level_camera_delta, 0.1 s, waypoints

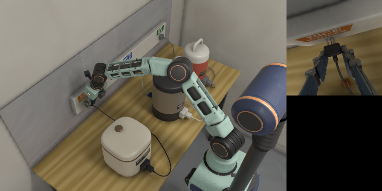R -263 1092 974, -29 94 20, 57 0 82, 32. Base. Camera 1273, 0 73 69, 100 -1 0

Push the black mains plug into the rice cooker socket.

R491500506500500499468 B500500500
